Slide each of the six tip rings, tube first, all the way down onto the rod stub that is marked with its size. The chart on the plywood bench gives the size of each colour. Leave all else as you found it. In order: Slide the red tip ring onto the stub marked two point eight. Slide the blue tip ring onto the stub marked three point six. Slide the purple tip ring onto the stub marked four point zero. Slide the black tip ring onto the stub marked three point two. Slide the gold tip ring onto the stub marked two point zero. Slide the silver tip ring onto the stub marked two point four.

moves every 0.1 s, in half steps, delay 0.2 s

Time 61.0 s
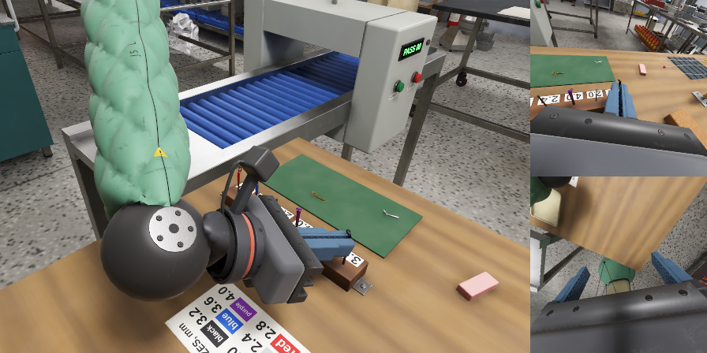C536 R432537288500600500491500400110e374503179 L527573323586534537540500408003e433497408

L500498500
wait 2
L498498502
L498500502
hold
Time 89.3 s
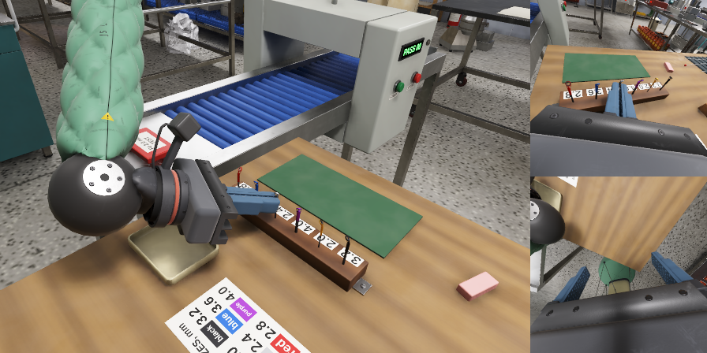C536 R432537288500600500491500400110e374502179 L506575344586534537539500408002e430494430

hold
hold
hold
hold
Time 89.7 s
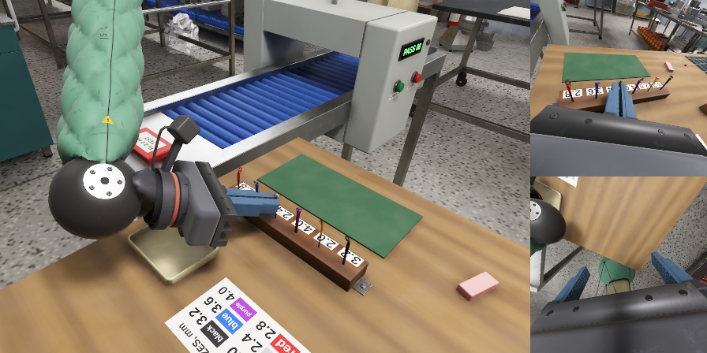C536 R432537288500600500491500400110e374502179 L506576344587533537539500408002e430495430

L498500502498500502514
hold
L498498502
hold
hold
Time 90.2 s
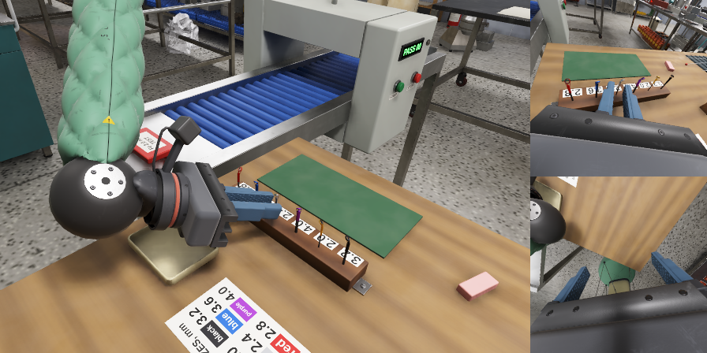C536 R432537288500600500491500400110e374502179 L506576344586534537539500408016e430495430

hold
hold
hold
L496482500
L490464499500500498500
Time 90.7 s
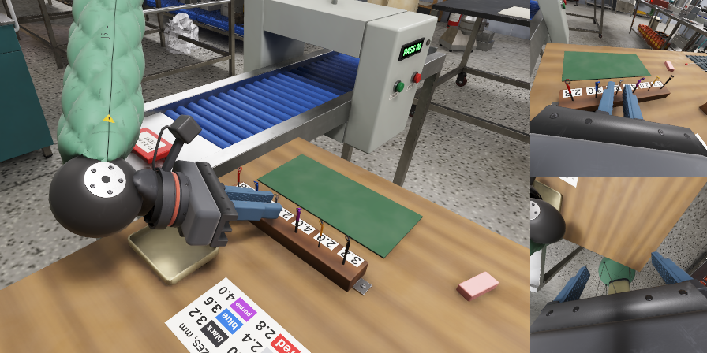C536 R432537288500600500491500400110e374502179 L506576344586535537539500408016e430495430

L480436495502500496500e490468495
L467420490504500494500
L453412482503500490500
L445430479505500488500
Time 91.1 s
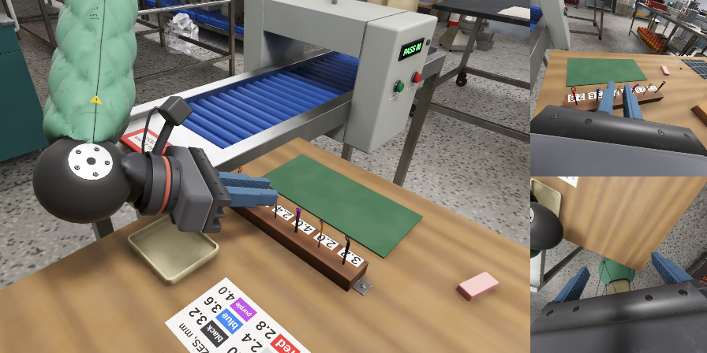C536 R432537288500600500491500400110e374502179 L504567343587533537539500408016e428491431

L447450481505500486500
L457470484505500488500
L472484492
L482492495502500496500
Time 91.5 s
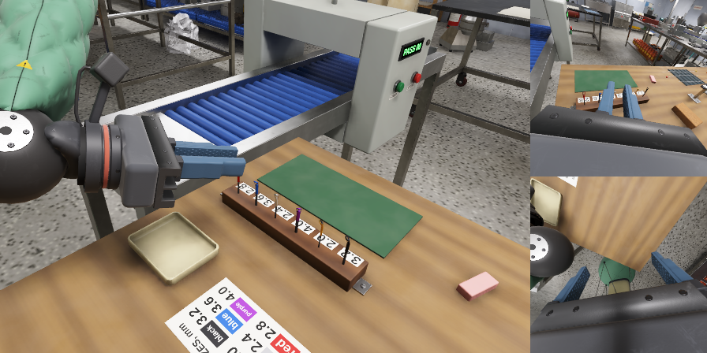C536 R432537288500600500491500400110e374502179 L493555338589524538539500408016e425482428

hold
hold
hold
hold
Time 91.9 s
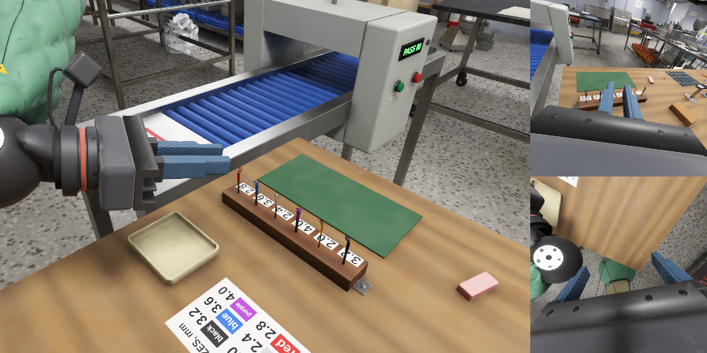C536 R432537288500600500491500400110e374502179 L490554337590521538539500408016e425480426

hold
hold
hold
hold
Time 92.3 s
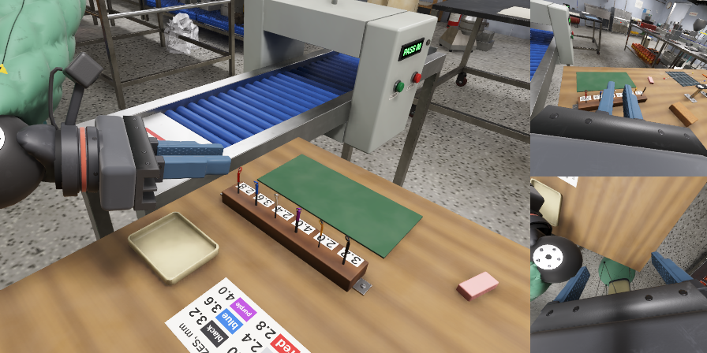C536 R432537288500600500491500400110e374502179 L491554337590521538539500408016e425480426

hold
hold
hold
hold
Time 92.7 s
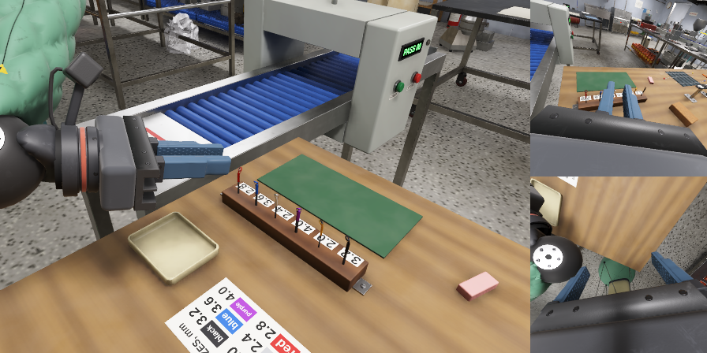C536 R432537288500600500491500400110e374502179 L491554337590521538539500408016e425480426

done
